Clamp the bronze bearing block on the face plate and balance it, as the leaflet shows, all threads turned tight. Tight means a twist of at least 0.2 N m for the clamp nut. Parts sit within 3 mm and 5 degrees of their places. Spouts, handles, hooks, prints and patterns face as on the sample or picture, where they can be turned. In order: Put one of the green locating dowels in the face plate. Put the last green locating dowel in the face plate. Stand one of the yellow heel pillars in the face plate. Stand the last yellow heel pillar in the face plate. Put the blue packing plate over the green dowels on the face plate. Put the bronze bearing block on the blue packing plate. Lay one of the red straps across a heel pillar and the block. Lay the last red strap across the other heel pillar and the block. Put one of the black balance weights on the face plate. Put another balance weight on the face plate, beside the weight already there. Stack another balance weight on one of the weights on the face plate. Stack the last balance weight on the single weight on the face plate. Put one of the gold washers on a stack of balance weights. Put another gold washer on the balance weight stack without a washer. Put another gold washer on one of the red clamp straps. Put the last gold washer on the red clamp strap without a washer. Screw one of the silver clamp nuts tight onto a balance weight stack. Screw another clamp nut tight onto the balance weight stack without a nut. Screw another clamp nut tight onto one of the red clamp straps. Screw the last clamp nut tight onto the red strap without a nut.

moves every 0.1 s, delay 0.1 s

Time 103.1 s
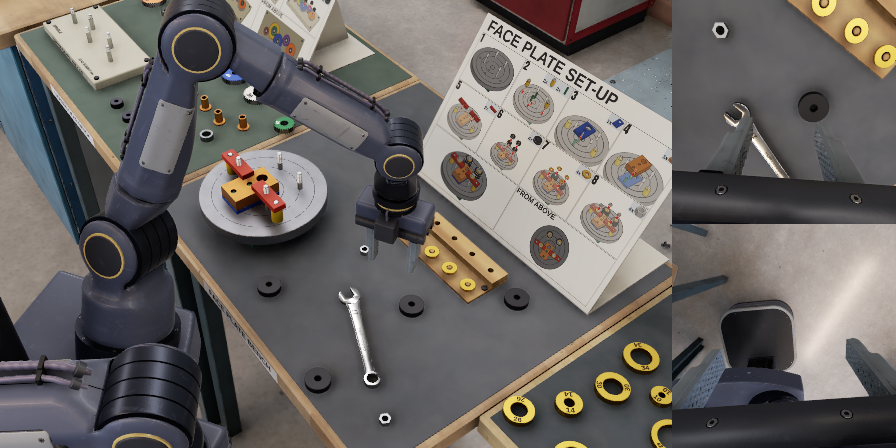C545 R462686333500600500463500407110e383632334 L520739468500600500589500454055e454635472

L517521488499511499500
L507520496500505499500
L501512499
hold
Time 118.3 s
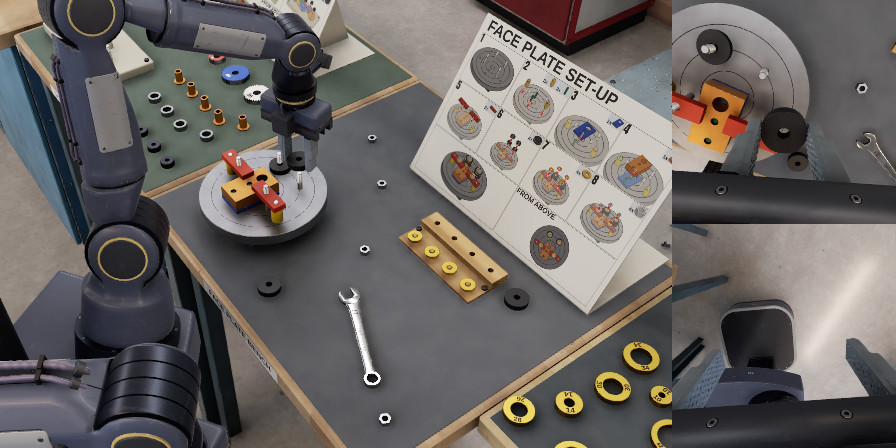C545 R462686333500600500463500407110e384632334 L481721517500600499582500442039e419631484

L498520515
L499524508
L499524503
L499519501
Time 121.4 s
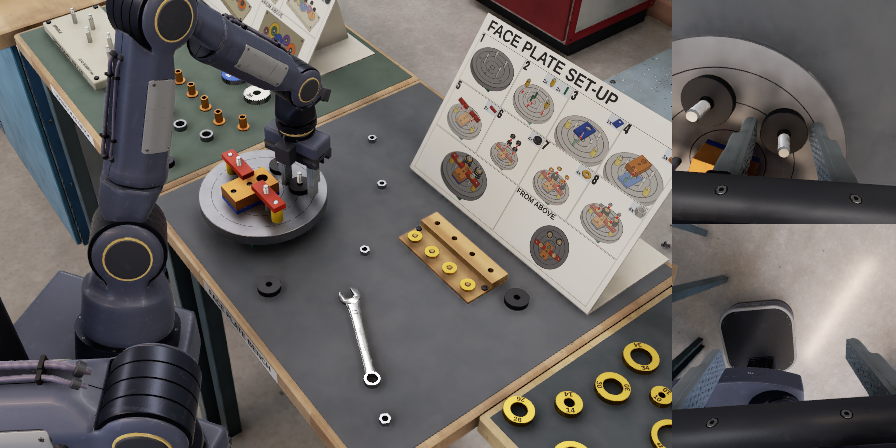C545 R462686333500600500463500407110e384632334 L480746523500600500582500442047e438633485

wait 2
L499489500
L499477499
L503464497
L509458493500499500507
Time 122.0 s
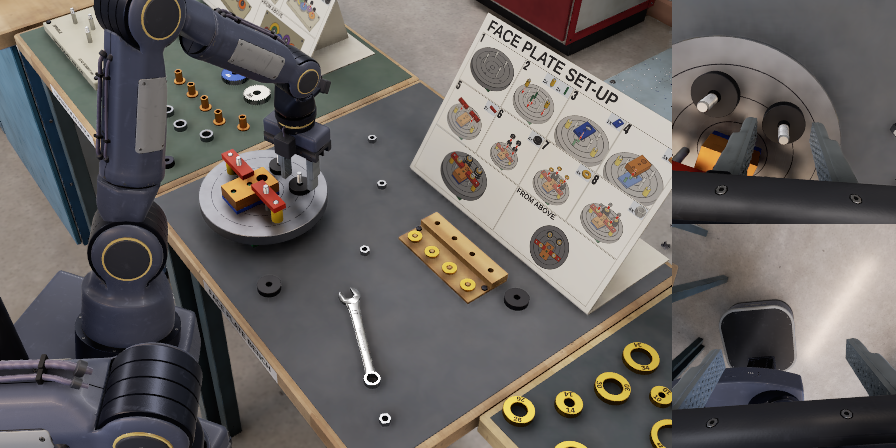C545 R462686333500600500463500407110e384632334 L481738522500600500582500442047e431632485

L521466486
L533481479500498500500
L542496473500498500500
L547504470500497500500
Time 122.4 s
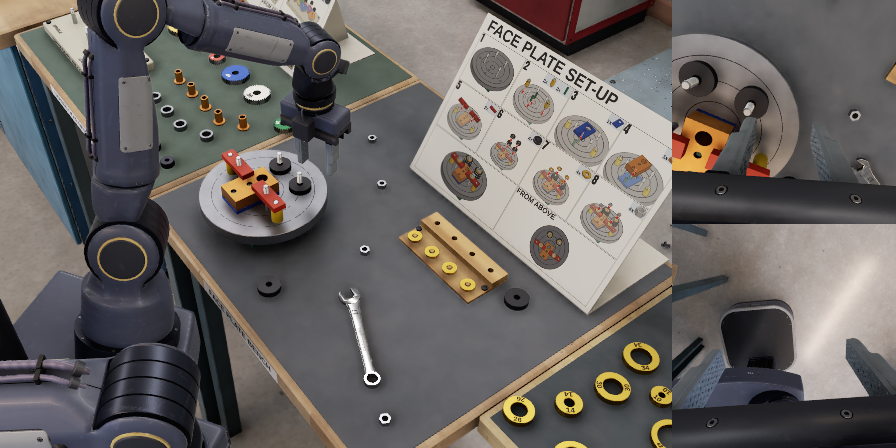C545 R462686333500600500463500407110e384632334 L494729514500600500583500444054e432632485

L548507470499497500500
L548507469499498500500
L548507469500498499500
L548507469500497499500
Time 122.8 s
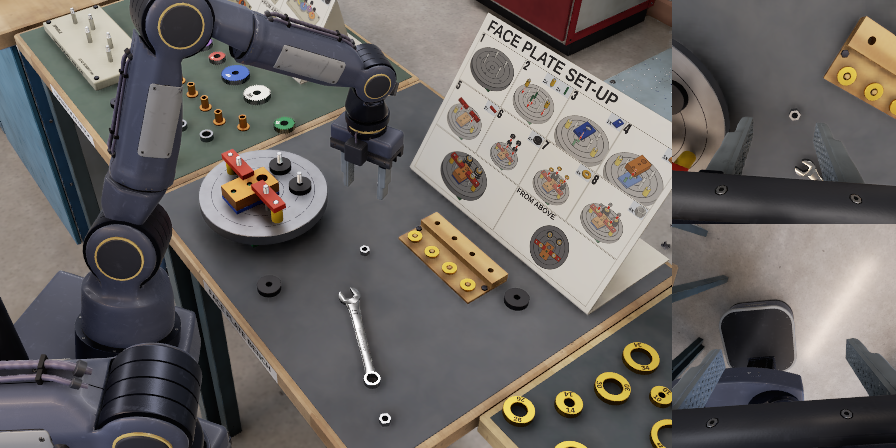C545 R462686333500600500463500407110e384632334 L512731503499600500585500447054e444634484

L548507470500497499500e541513485
L548507469500497500500
L547506470500497499500
L548507469500497499500
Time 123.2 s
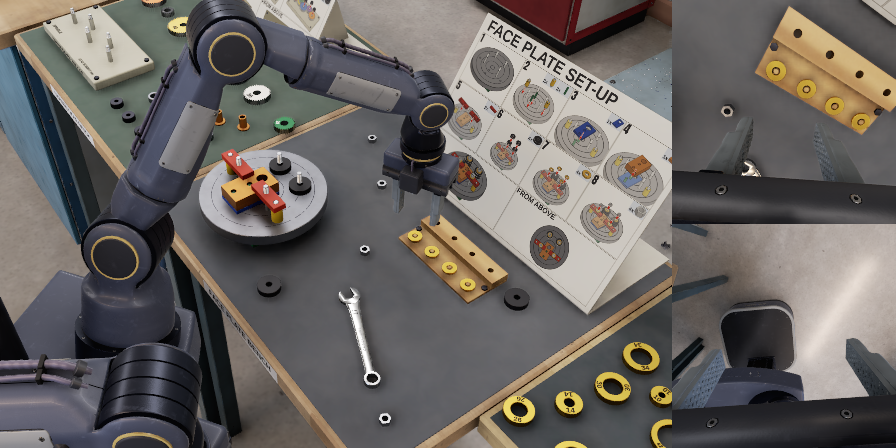C545 R462686333500600500463500407110e383632334 L535735488500600500587500451054e466642476

L548507470500498499500
L547507470500498500500
L548507470500497500500
L547508470500497499500
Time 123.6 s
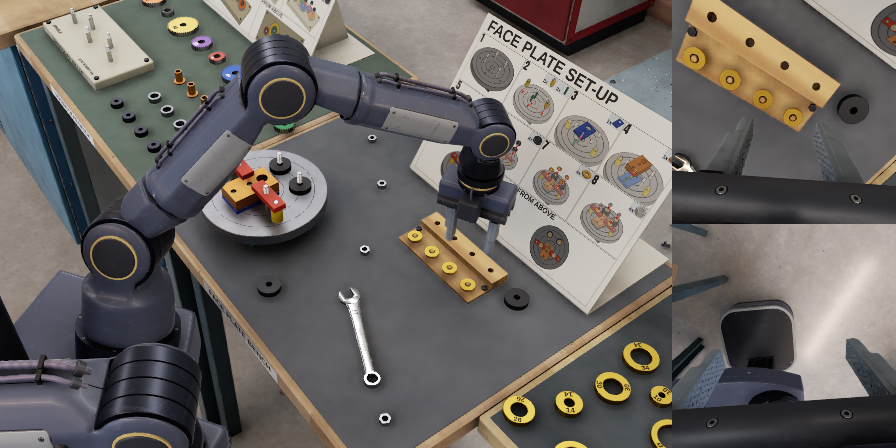C545 R462686333500600500463500407110e383632334 L556738475499600500589501455054e482654468

L541511473
L532514479500498499500
L519518489
L509519495
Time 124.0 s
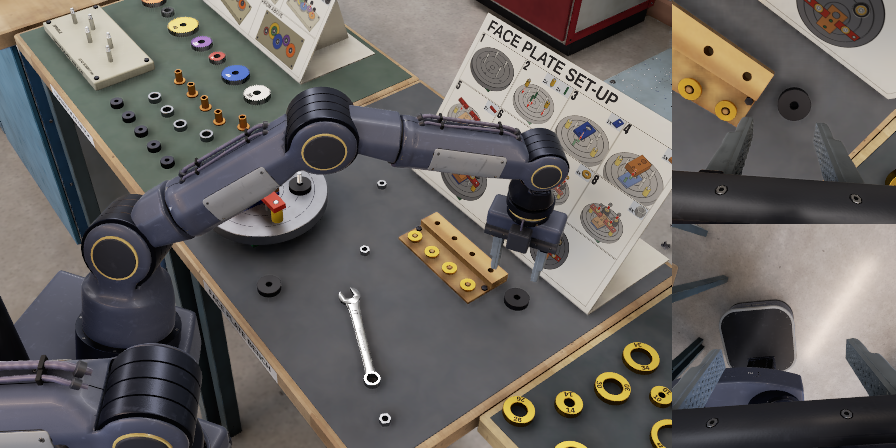C545 R462686333500600500463500407110e383632334 L569743467500600500590500457054e491666463

L502512499
hold
hold
hold
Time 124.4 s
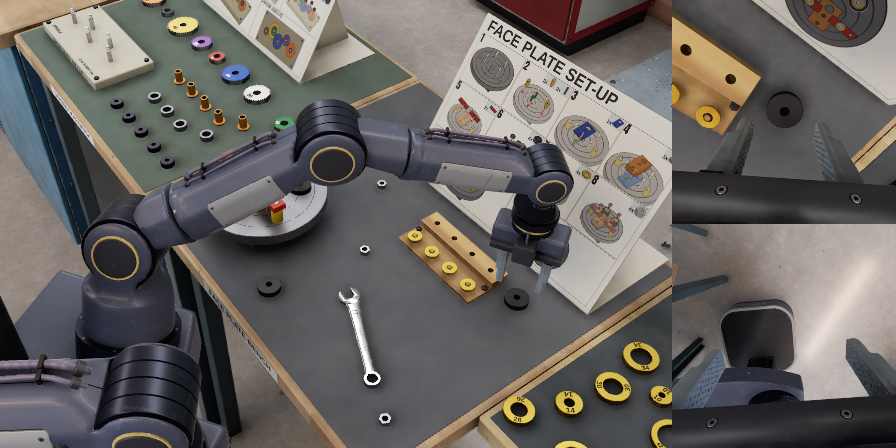C545 R462686333500600500463500407110e383632334 L570748466500600500590500457054e494670462

L499507501
L499515501
L499521501
L500521500
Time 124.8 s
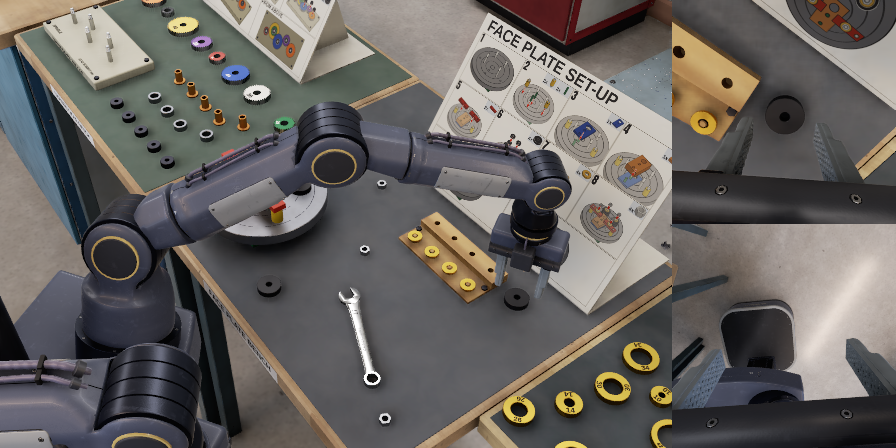C545 R462686333500600500463500407110e383632334 L571753466500600500590500457054e495672462

L499518500
L499512500
hold
L499501500
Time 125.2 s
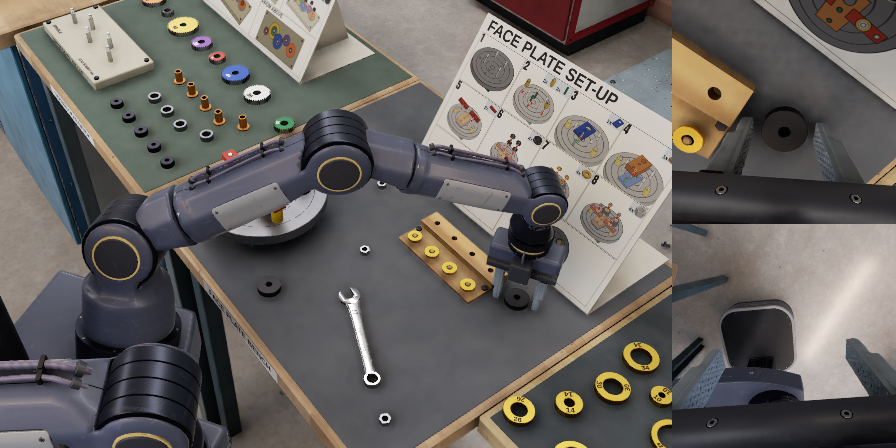C545 R462686333500600500463500407110e383632334 L571759466500600500590500457054e496675462

hold
L499499500500500500460
L499498500500500500460
L499498500500500500460
hold
L499499500500500500460
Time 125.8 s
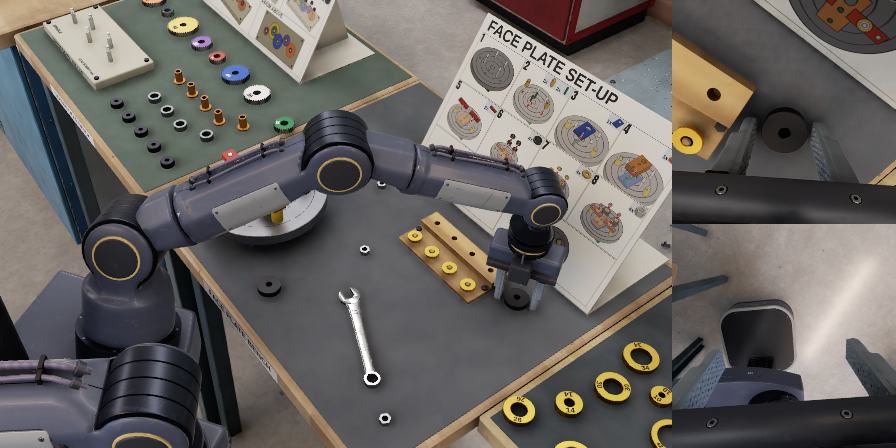C545 R462686333500600500463500407110e383632334 L571759466500600500590500457042e496675462

L499499500500500500490
L499499500500500500490
L499499500500500499490
hold
L499499500500500500500
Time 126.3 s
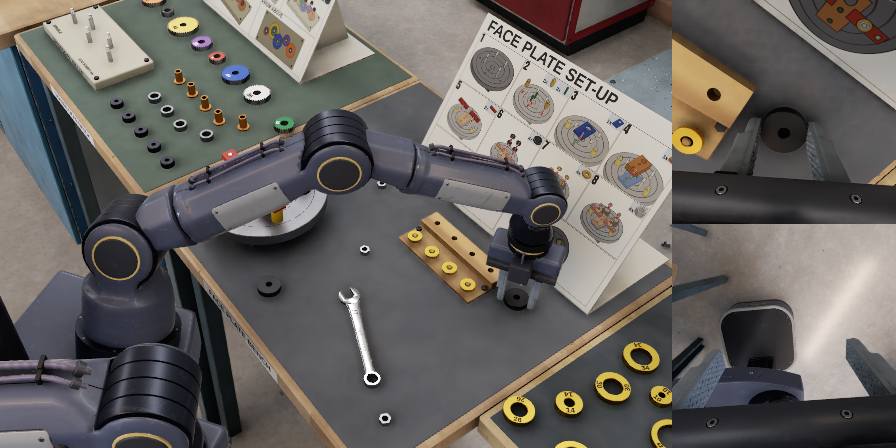C545 R462686333500600500463500407110e383632334 L571759466501600500590500457040e496675462

hold
hold
hold
L498488500
L496476502
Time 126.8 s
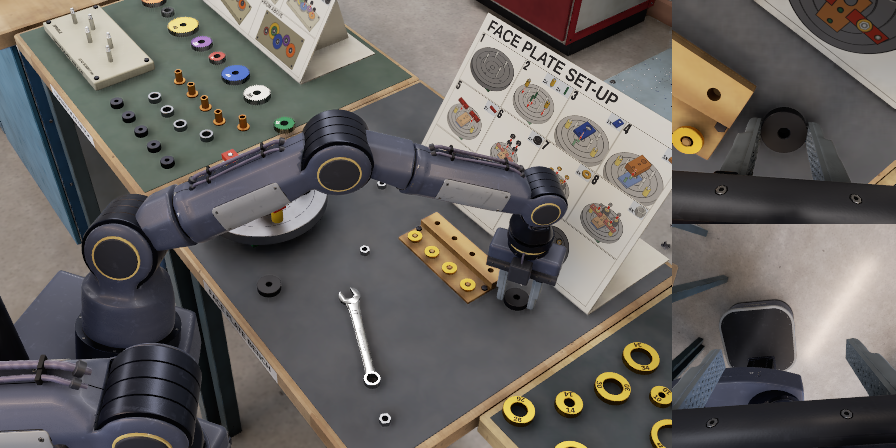C545 R462686333500600500463500407110e383632334 L571759466500600500590500457040e496675462

L488464508
L477460515
L465467524
L455478530
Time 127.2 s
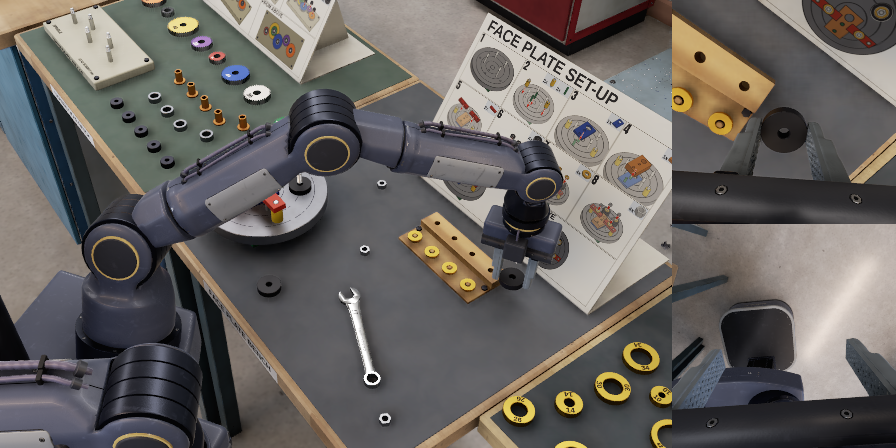C545 R462686333500600500463500407110e383632334 L566747469500600500590500457040e491665464

L451486533
L450488534
L451488534
L450488534
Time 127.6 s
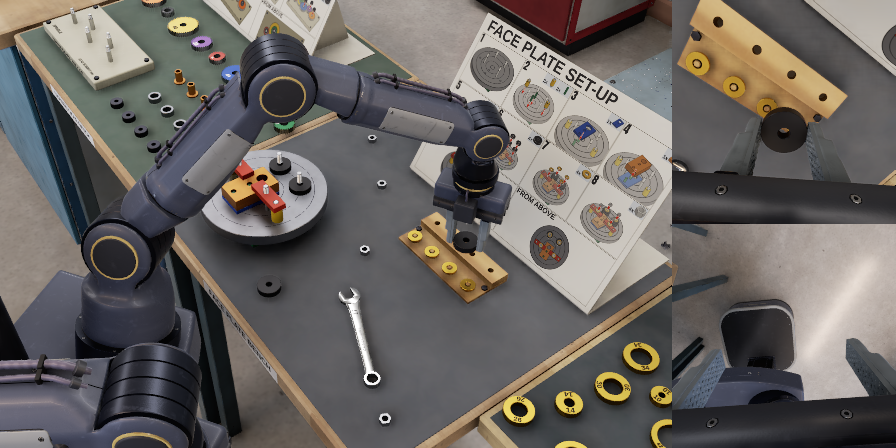C545 R462686333500600500463500407110e383632334 L544739485501600500590499457040e472646474

L451488533
L451489533
L450488534
L450488534
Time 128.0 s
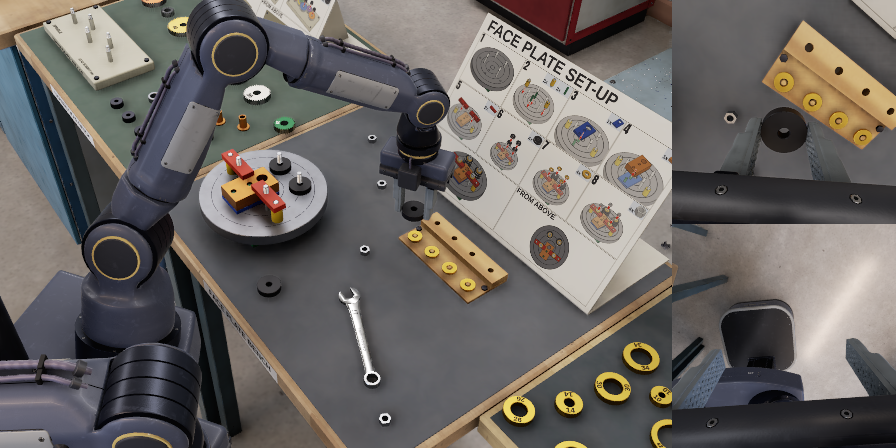C545 R462686333500600500463500407110e383632334 L524735499501600500590499457040e456638481

L449488534
L450488534
L450488534
L451489533
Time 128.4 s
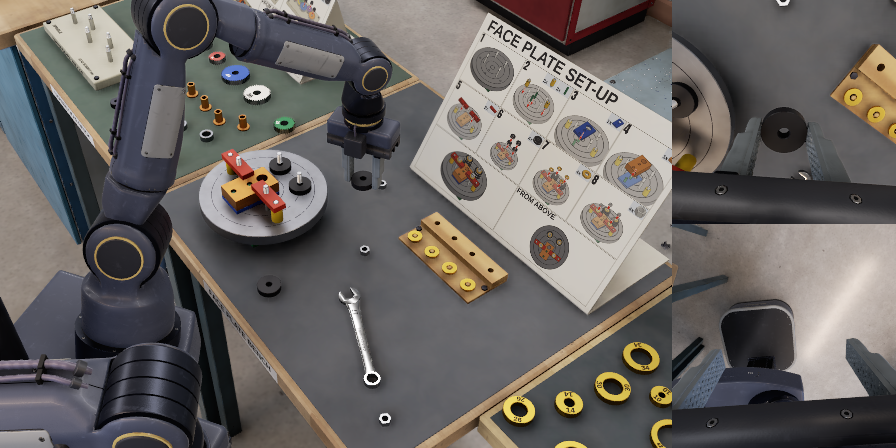C545 R462686333500600500463500407110e384632334 L503730514501600500590499457040e439633484

L450488534
L451489533
L453492532
L457497529
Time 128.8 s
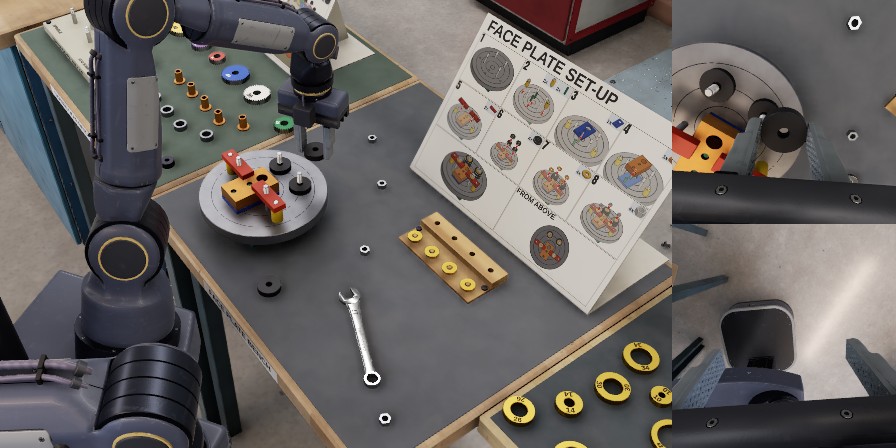C545 R462686333500600500463500407110e384632334 L483726528501600500590499457040e428631484

L468506521
L480515513
L490521507
L496520503
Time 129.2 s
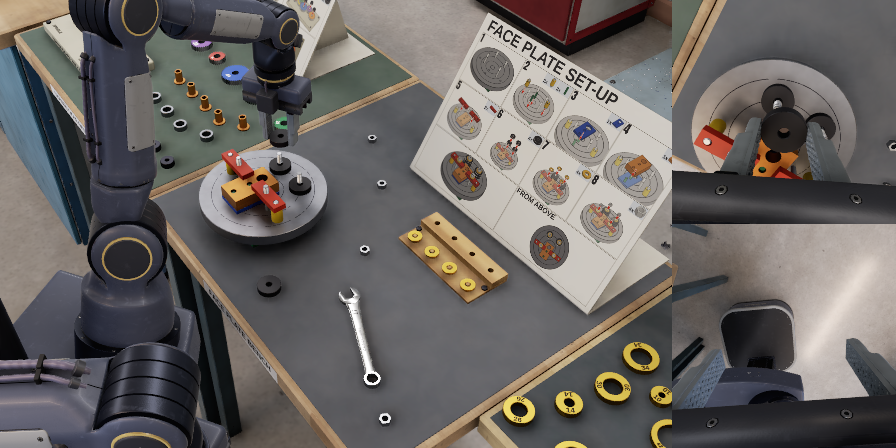C545 R462686333500600500463500407110e384632334 L471730536500600500590500457040e430631484

L498512500
L499503500
hold
L499499500
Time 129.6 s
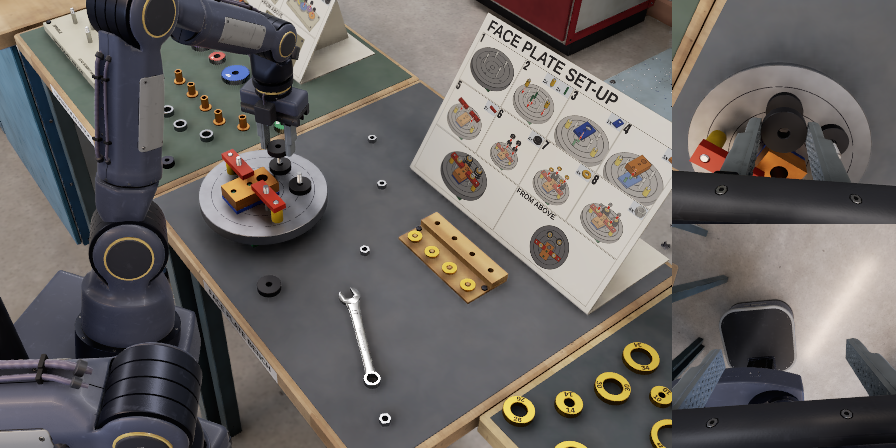C545 R462686333500600500463500407110e384632334 L471735537500600500590500457040e432632485

hold
L499502500
L500505500
L500508500
L500508500
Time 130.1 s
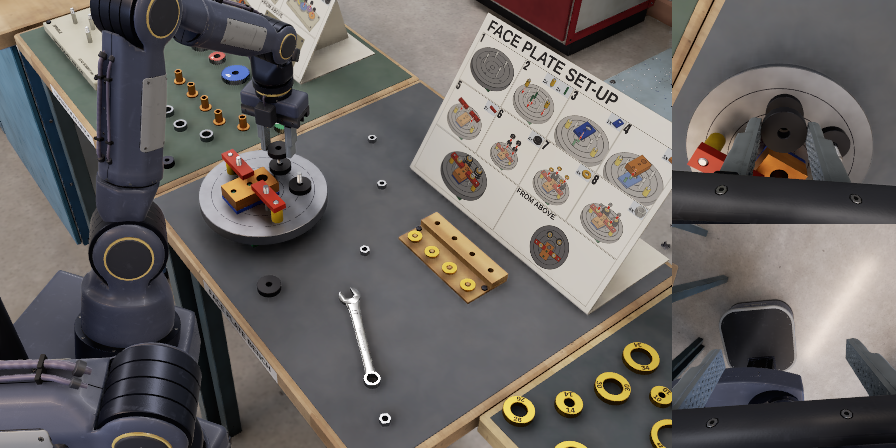C545 R462686333500600500463500407110e384632334 L471736537500600500590500457040e433632485

hold
hold
hold
L499505500
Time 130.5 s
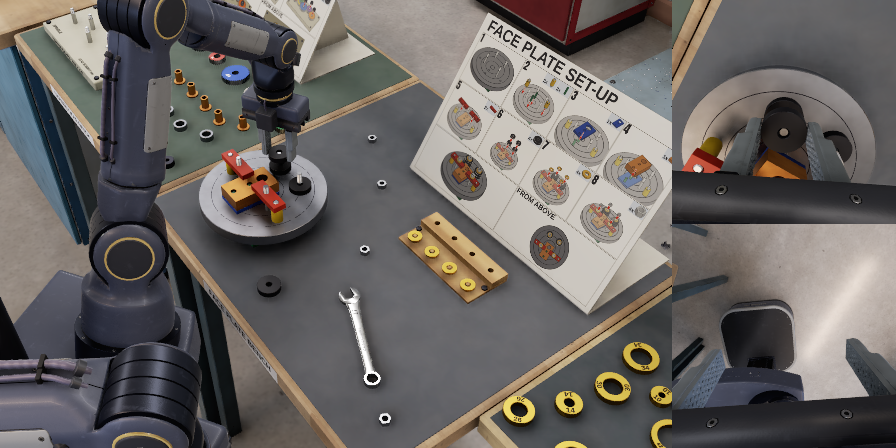C545 R462686333500600500463500407110e384632334 L471738537500600500590500457040e435632485

L498511500
L499512500
L499508500
L499504500
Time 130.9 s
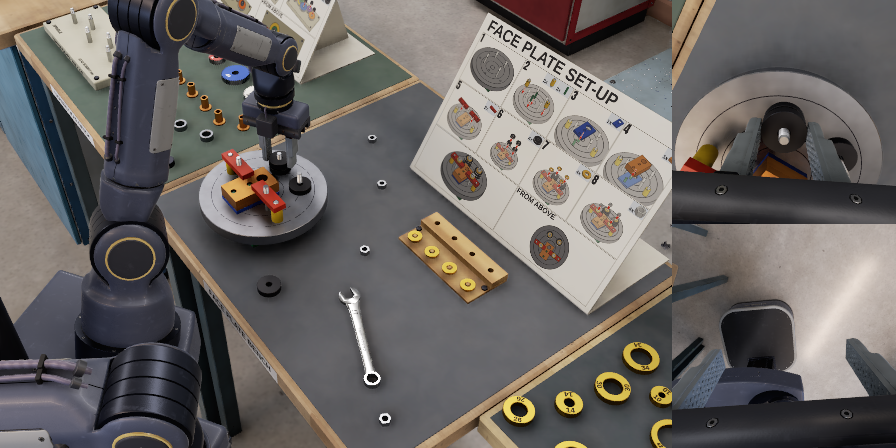C545 R462686333500600500463500407110e384632334 L471743537500600500590500457040e439634486

hold
hold
L499501500500500500510
L499501500500500500508
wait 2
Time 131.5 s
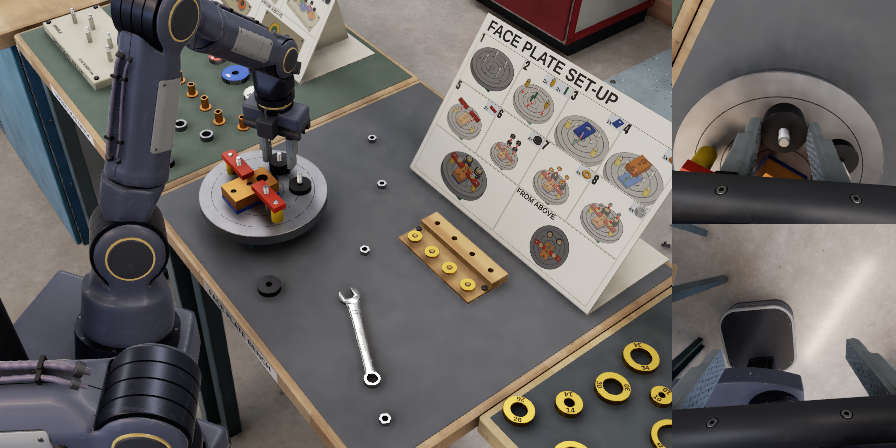C545 R462686333500600500463500407110e384632334 L471743537500600500590500457047e439634486

hold
hold
hold
hold
L499488500
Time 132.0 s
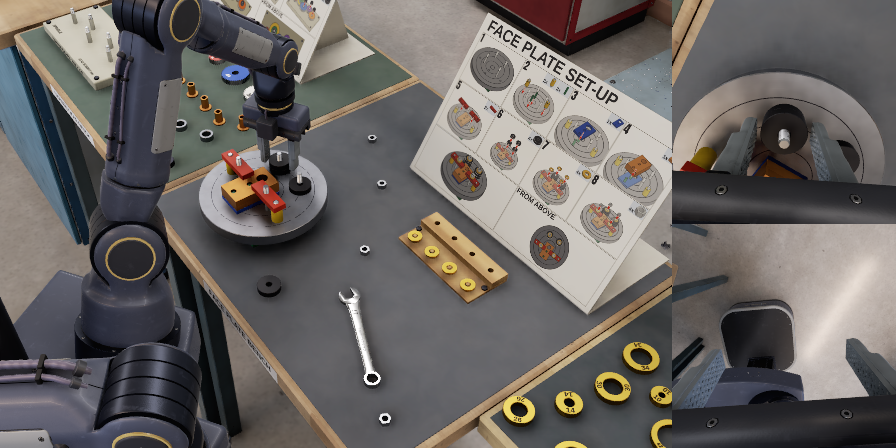C545 R462686333500600500463500407110e384632334 L471743537500600500590500457048e439634486

L499474500
L499457499
L499446499
L499440500
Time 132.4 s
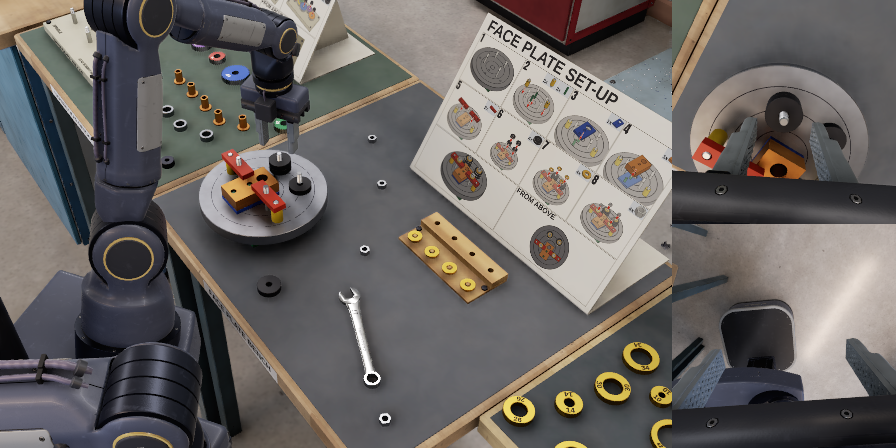C545 R462686333500600500463500407110e384632334 L471727537500600500590500457048e427631484

L499438500
L499438500
L499440500
L499453499
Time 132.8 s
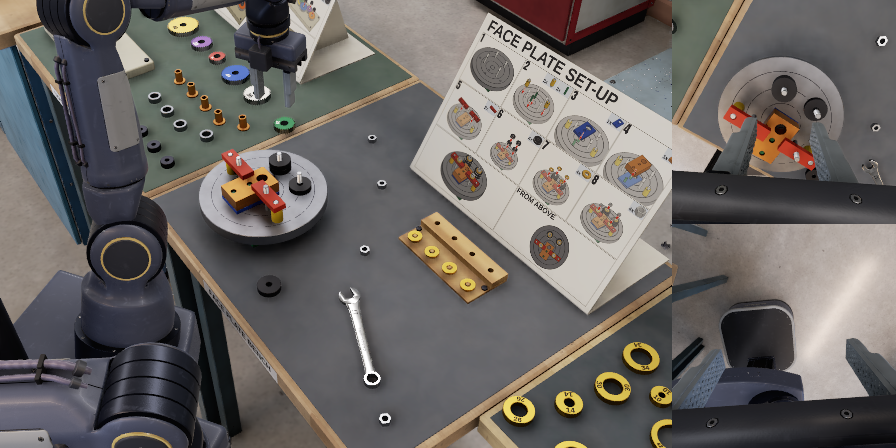C545 R462686333500600500463500407110e384632334 L471704537500600500590500457048e417630483

L500466499
L499482499
hold
hold
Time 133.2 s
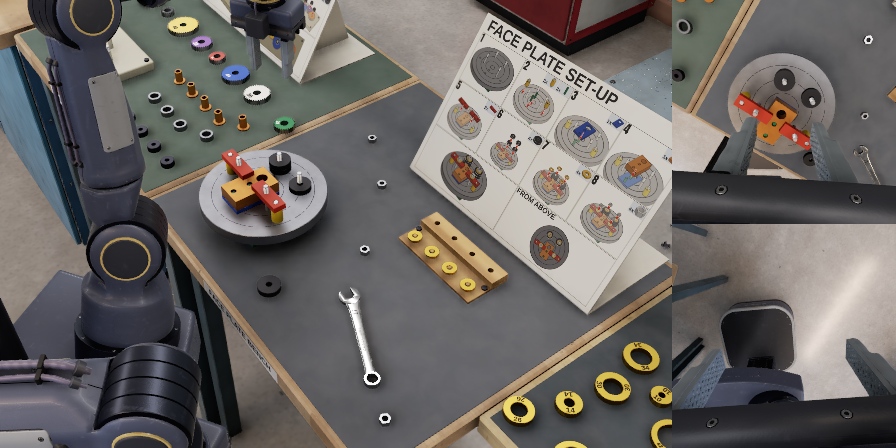C545 R462686333500600500463500407110e384632334 L471692537500600500590500457048e414630482

L500500500
B499501500
B492505501
B479513502
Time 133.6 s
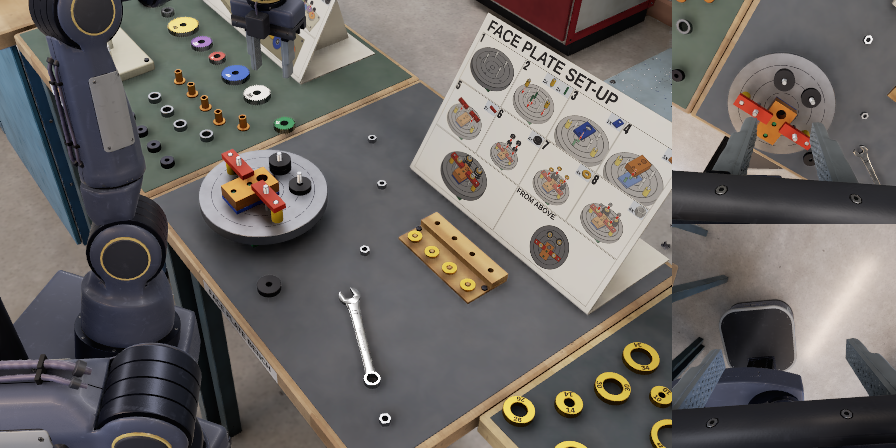C545 R461686334500600500463500407110e383632335 L470692537500600500590500457048e414630484

B467521503
B459526503
B460525503
B468520503
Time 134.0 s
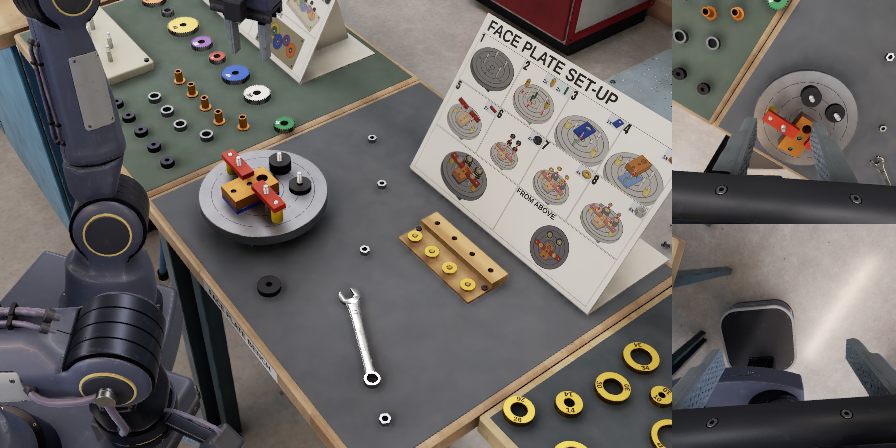C545 R450685351500600500464500407110e372632350 L457693554500600500591500458048e402630498

B482511502
hold
hold
hold
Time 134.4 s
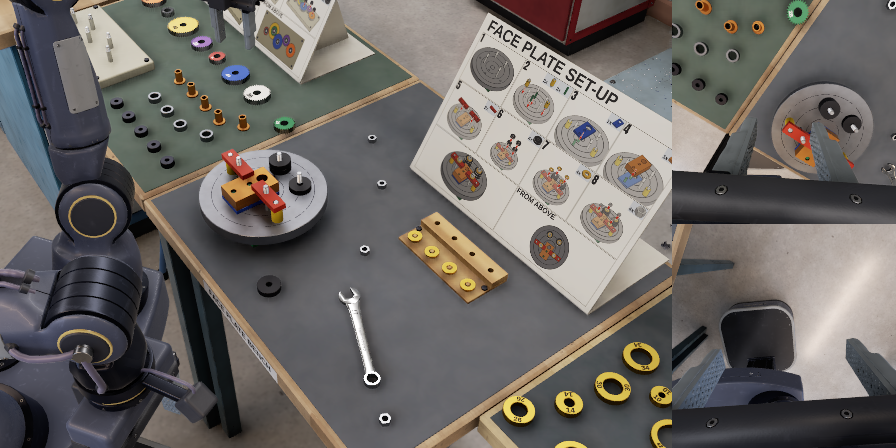C545 R448686354500600500464500407110e370632354 L454692558500600500591500458048e399630503

L499500501
hold
hold
hold
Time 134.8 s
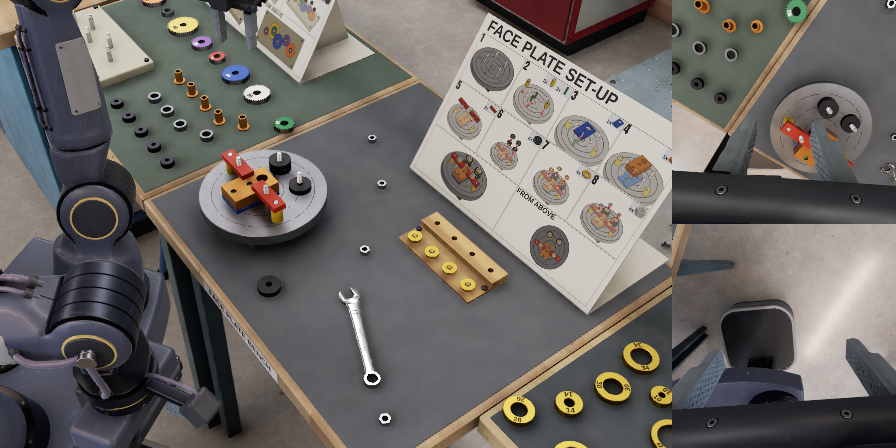C545 R448686355500600500464500407110e370632354 L454692558500600500591500458048e399630503

hold
L501502491500500500507
L502505480
L504510466
L506514456
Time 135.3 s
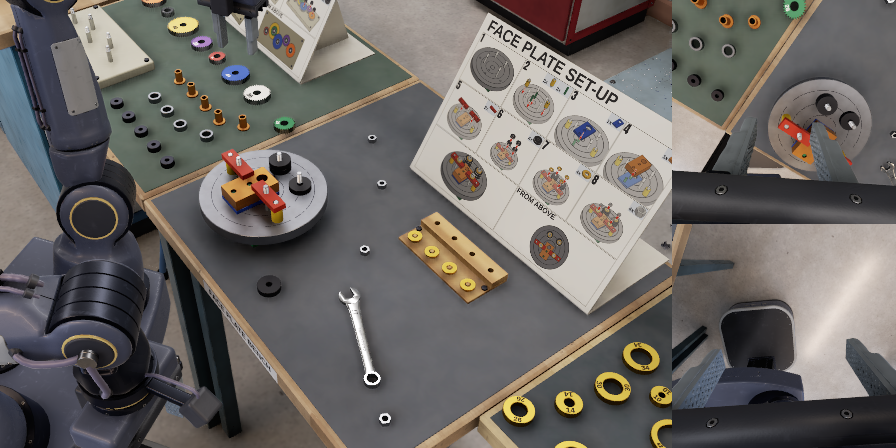C545 R448686355500600500464500407110e370632354 L455694553500600500591500459048e394631502

L507519451
L508522452
L508526453
L507528454
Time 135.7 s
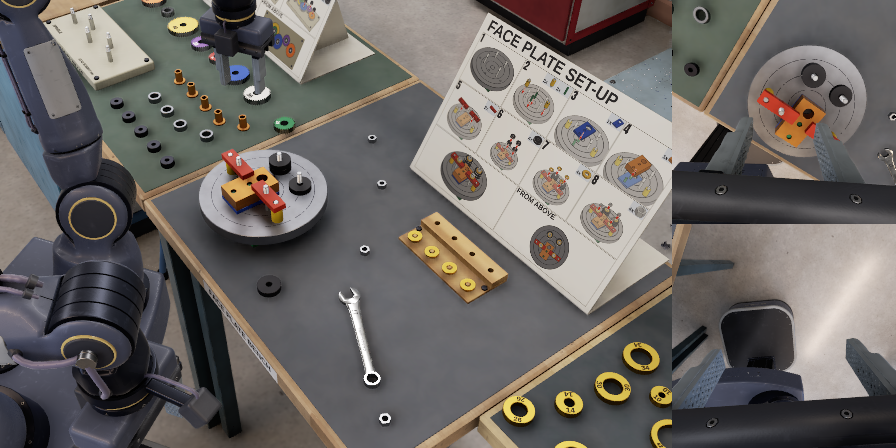C545 R448686354500600500464500407110e370632354 L459703532500600500591500459055e388632502

L507529454
L507528455500501499500
L507529455
L506527457499501500500
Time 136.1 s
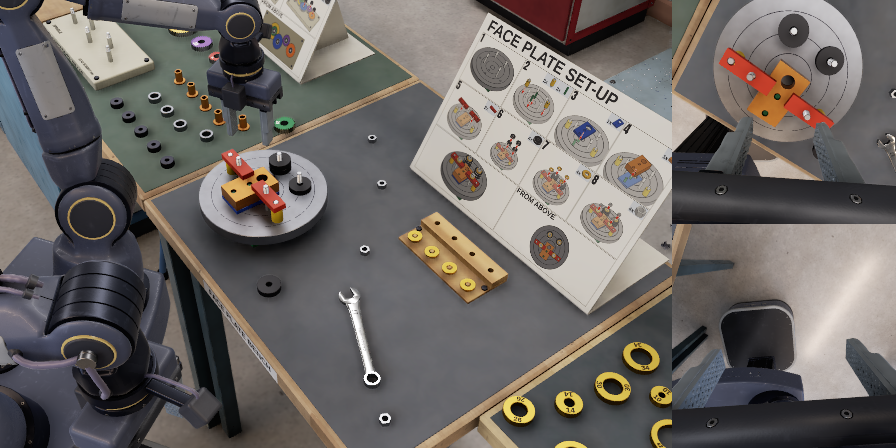C545 R448686354500600500464500407110e370632354 L462715513500600501591500458055e389632503

L505522466
L503514477
L501507488
hold
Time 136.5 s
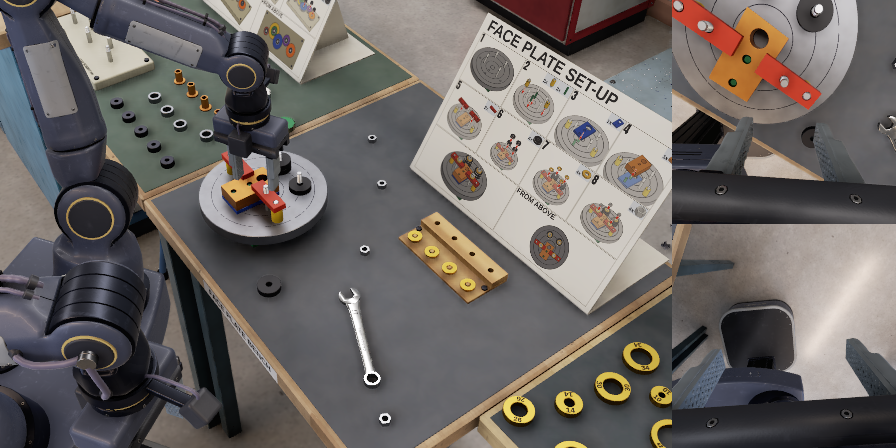C545 R448686354500600500464500407110e370632354 L464724500500600500590500457055e394631504

hold
hold
hold
hold
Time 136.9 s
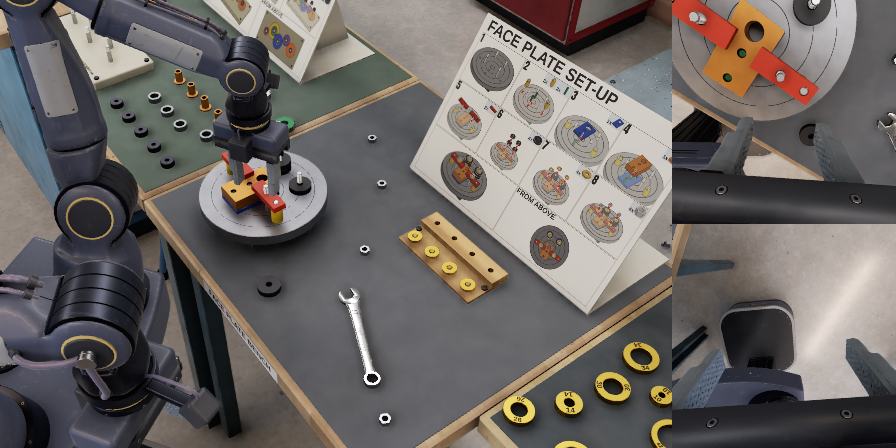C545 R448686354500600500464500407110e370632354 L464724500500600500590500457055e393631504

L499500501
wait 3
L500504493
L502510485
L504518475
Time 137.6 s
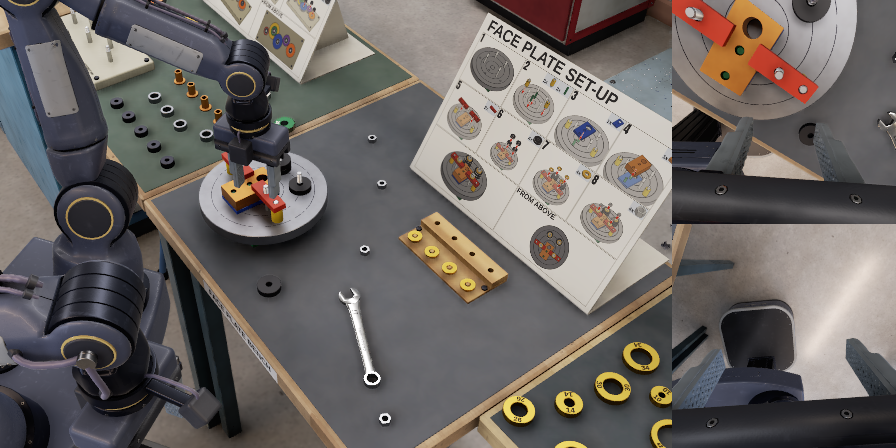C545 R448686354500600500464500407110e370632354 L464726497500600500590500457055e395631504

L505524466
L506527461
L506527461
L504527469
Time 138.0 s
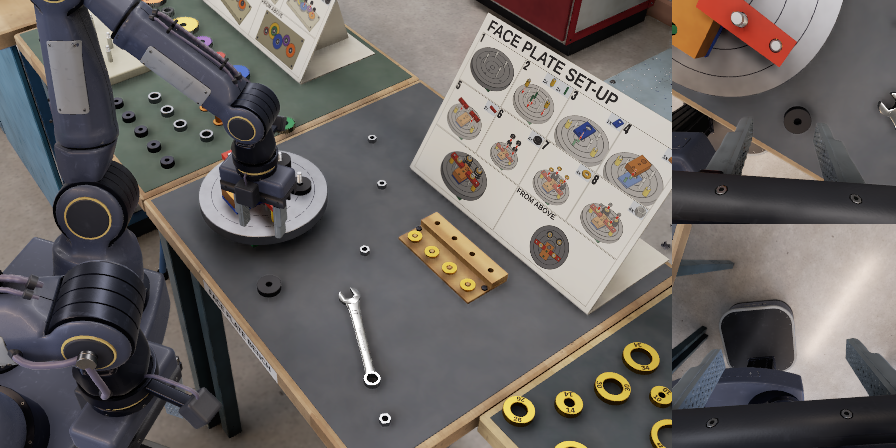C545 R448686354500600500464500407110e370632354 L467737482499600500591501457055e410631505

L502525478
L501523487
L500519494
L499511499
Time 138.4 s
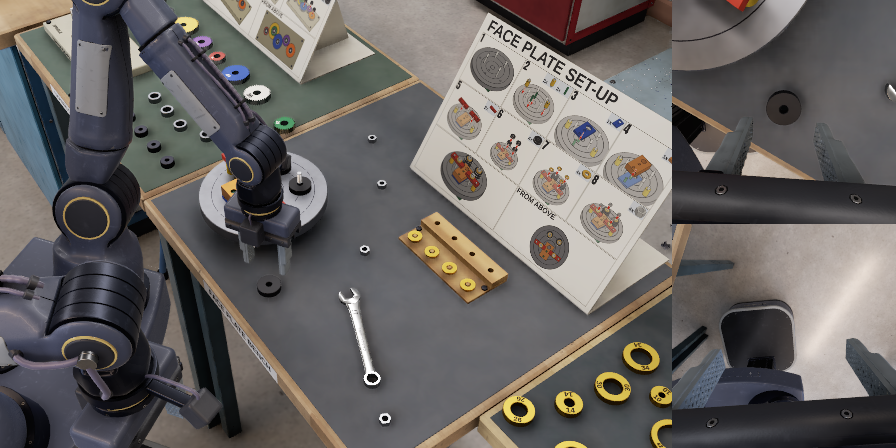C545 R448686354500600500464500407110e370632354 L468747475500600500590500457055e422633505

hold
hold
hold
L499507501
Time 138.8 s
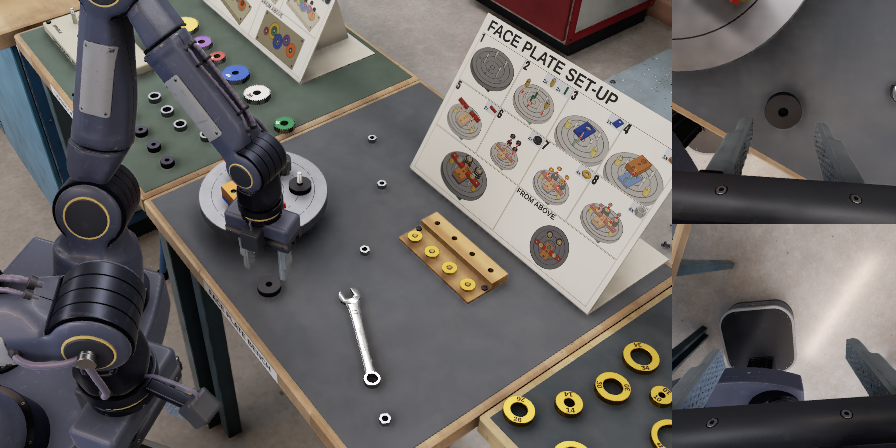C545 R448686354500600500464500407110e370632354 L468748475500600500590500457055e423633505

L499515501
L499521501
L499522501
L498517501
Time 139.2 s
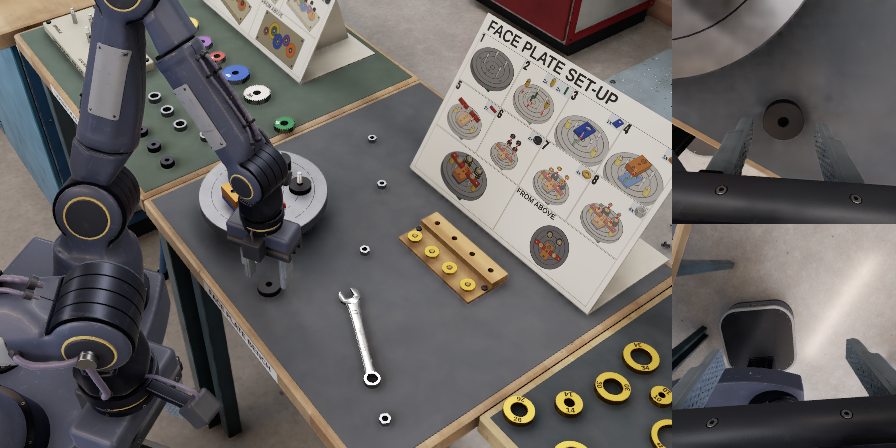C545 R448686354500600500464500407110e370632354 L468756475500600500590500457055e431635504

L498512500
L499506500
hold
hold
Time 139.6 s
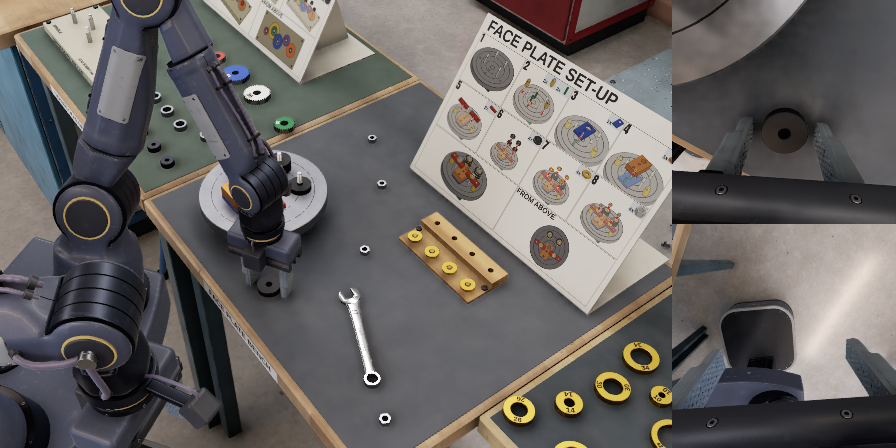C545 R448686354500600500464500407110e370632354 L468760475500600500590500457055e434636503

L499499500500500500460
L499499500500500500460
L499499500500500500460
hold
L499500500500500499460
L499500500500500499490
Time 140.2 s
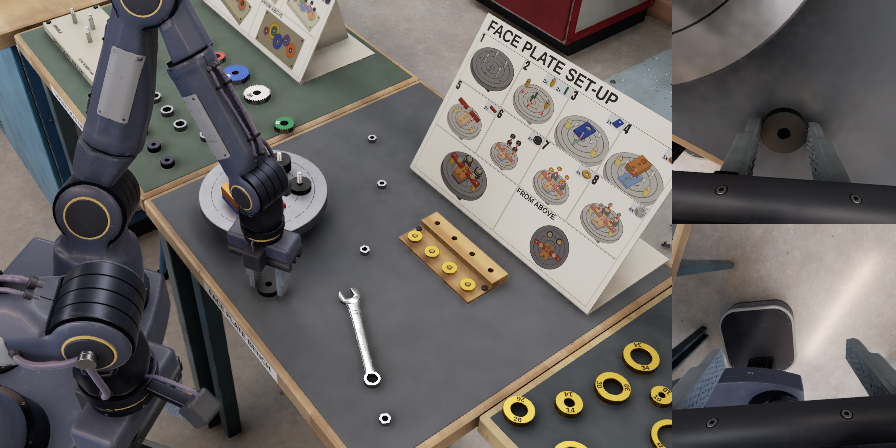C545 R448686354500600500464500407110e370632354 L468760475500600500591500457039e434636503

L499500500500500500490
L499500500500500500490
L499500500500500500500
hold
hold
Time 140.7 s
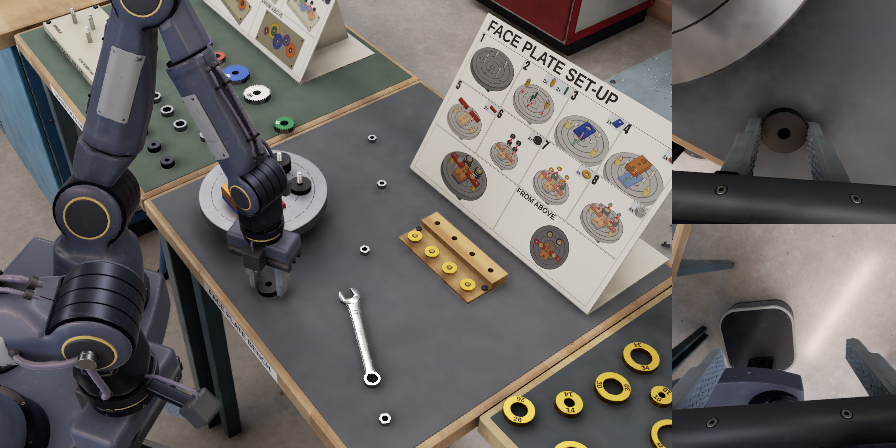C545 R448686354500600500464500407110e370632354 L468760475500600500590500457039e434636503

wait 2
L499489500
L500476501
L500461502
L500451505
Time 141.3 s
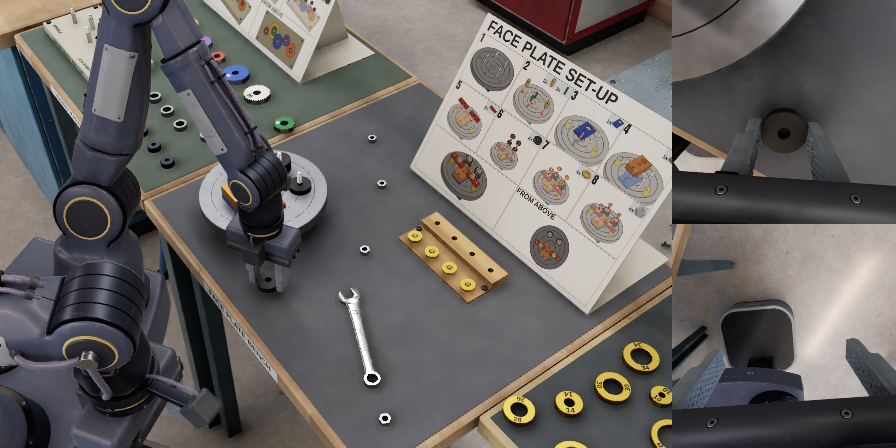C545 R448686354500600500464500407110e370632354 L468753476500600500590500457039e424633504

L503448515
L506452528
L510461540
L512469548
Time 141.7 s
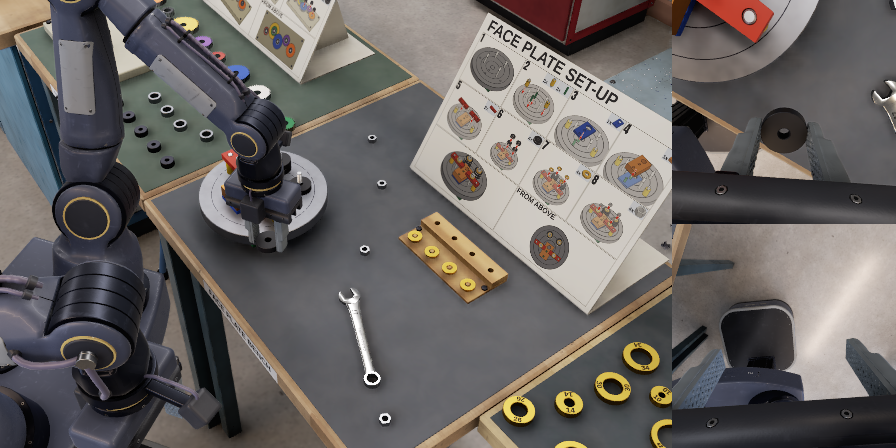C545 R448686354500600500464500407110e370632354 L470733484500600500590500457039e406631505

L512475551
L513475553
L513477552
L512479551
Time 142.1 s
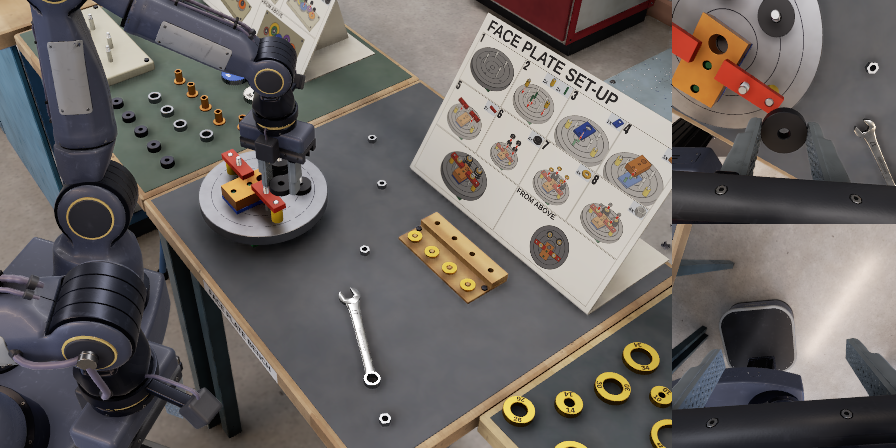C545 R448686354500600500464500407110e370632354 L475722505500600499590500457039e404631504

L510490543
L507503532
L505515520
L502521511
